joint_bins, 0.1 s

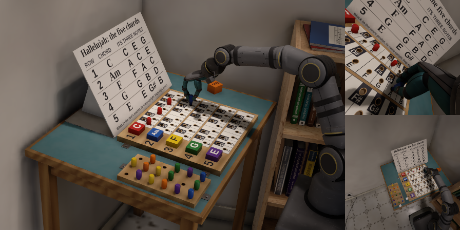R joints 36 30 23 79 -6 36 -9, 600 -157 55, 0 0 -100, 99 -13 0, 9, tips 12 28 104, 20 48 105, 5 51 105. Torso joints 349. Base. Camera 45 1283 918, 34 -78 -52, -90 -43 7

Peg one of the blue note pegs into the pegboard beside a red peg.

128 128 128 129 128 127 128 0 128 128 128 128 128 128 128 128 128 128 128 128 128
